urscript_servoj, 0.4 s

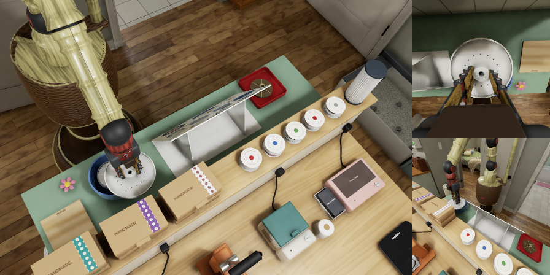R joints 10 12 31 92 1 42 -3, 582 -90 978, 2 0 -100, -12 -99 -1, 39. Torso joints 245. Base. Camera 1018 -250 2114, -29 35 -89, 65 75 8
servoj([0.1662, 0.2171, 0.5476, 1.6133, 0.0105, 0.7394, -0.0538])
rq_move(180)
set_torso([0.245])
set_base([0.000, 0.000, 0.0000])

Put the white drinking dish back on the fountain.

servoj([0.2516, 0.1013, 0.5922, 1.7544, 0.0043, 0.6794, -0.1352])
rq_move(255)
